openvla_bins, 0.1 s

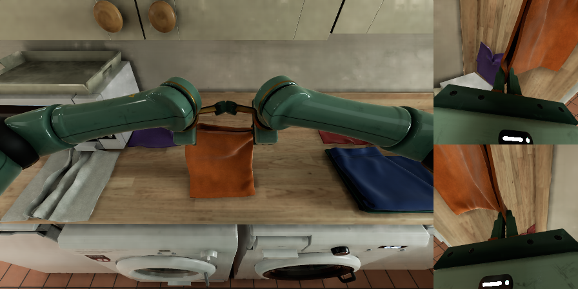R 112 -44 521, 0 13 99, -1 -99 13, 5. L -73 -43 518, -1 12 99, 1 99 -12, 7. Base. Head 0 46. Camera 1482, 0 -70 -72

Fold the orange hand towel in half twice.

128 128 128 128 128 128 1 128 128 129 128 128 128 17 128 128 128 128 128
